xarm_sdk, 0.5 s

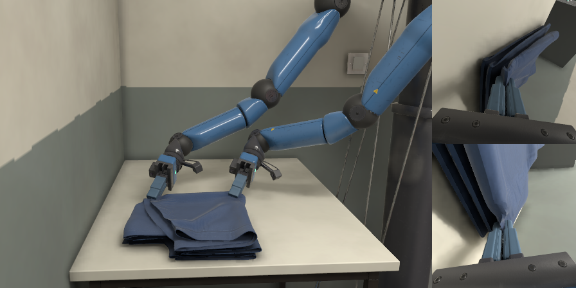R 715 -159 55, 62 63 -47, 19 46 87, 7. L 508 -73 58, 68 52 -51, 21 53 82, 7. Base. Camera 1064 936 466, -43 -87 -22, -90 44 1
right.set_servo_cartesian([714.8, -159.1, 55.4, 118.2, 9.6, 140.4])
right.set_gripper_position(63)
left.set_servo_cartesian([507.8, -73.0, 57.8, 122.1, 14.6, 136.3])
left.set_gripper_position(59)
base.move(0.0, 0.0, 0.0)

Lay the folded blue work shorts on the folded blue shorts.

right.set_servo_cartesian([714.9, -159.3, 55.4, 118.2, 9.6, 140.4])
right.set_gripper_position(40)
left.set_servo_cartesian([504.1, -70.8, 62.2, 123.1, 14.6, 136.8])
left.set_gripper_position(231)
base.move(0.0, -0.1, 0.0)
